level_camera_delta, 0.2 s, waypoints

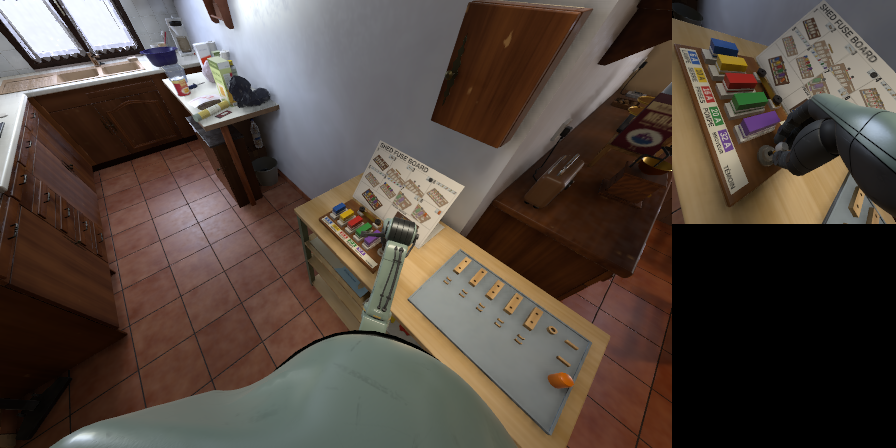R 191 706 500, 0 100 -1, 28 1 96, 12, tips 20 41 149, 31 71 150, 8 72 150, -14 52 67. Base. Camera 1614, 0 76 65, 100 0 0

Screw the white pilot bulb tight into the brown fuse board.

R497502501500500501488t502513496i499493498m500494497r500500500 B500500500
